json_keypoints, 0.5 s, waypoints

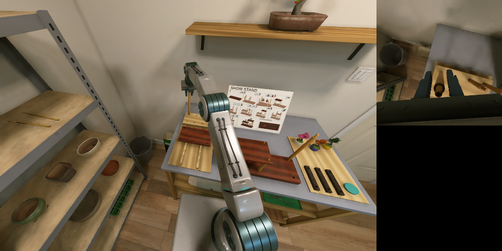R 780 276 220, 34 10 -93, 28 -96 -1, 28. Base. Camera 3 162 721, 68 10 -73, 15 -99 0
{"arm": {"points": [739.1, 263.3, 332.1, 772.9, 298.9, 220.0, 786.5, 252.9, 219.8]}, "base": [0.0, 0.0, 0.000]}

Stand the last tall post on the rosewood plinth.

{"arm": {"points": [737.3, 264.1, 319.1, 776.4, 285.5, 207.2, 782.0, 266.3, 207.3]}, "base": [-0.2, 0.0, 0.001]}
